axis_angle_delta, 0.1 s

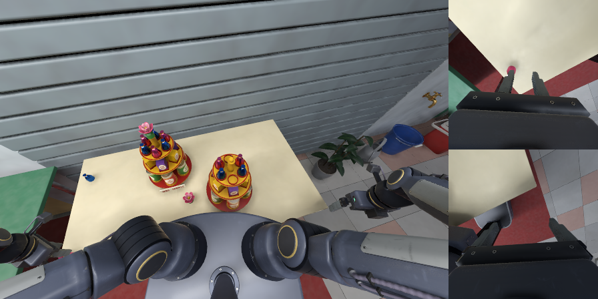R 175 -438 221, 0 0 -100, -7 -100 0, 110. L 60 582 125, 1 -1 -100, -40 -92 0, 38. Base. Head 0 56. Camera 41 1 795, 56 0 -83, 0 -100 0

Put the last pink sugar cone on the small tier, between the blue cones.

right position: 0.0 0.0 0.0; rotation: -0.15 0.98 -0.09 0.1
left position: -1.7 4.1 -2.3; rotation: 0.13 0.14 0.98 3.6
base: 0.0 0.0 0.0
head: -0.1 0.0
